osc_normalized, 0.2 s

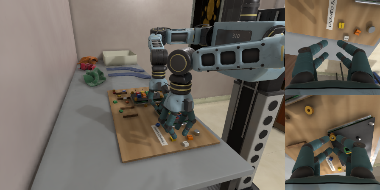R 439 -18 54, 1 6 -100, -97 25 1, 14, tips 17 -14 131, 19 16 131, -19 8 130, -19 -7 130. L 472 233 92, 0 0 -100, -99 -16 0, 22, tips 19 19 131, 19 -19 131, -19 -19 131, -19 19 131. Base. Camera 693 629 403, -25 -89 -39, -96 27 0

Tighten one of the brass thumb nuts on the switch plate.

[0.000, 0.000, 0.000, 0.000, 0.000, 0.000, 0.54, 0.006, -0.029, 0.001, 0.000, 0.026, 0.001, 0.000, 0.047, 0.002, 0.000, -0.054, 0.004, 0.000, 0.000, 0.000, 0.000, 0.000, 0.000, 0.62, 0.000, 0.000, 0.000, 0.000, 0.000, 0.000, 0.000, 0.000, 0.000, 0.000, 0.000, 0.000, 0.000, 0.000, 0.000]
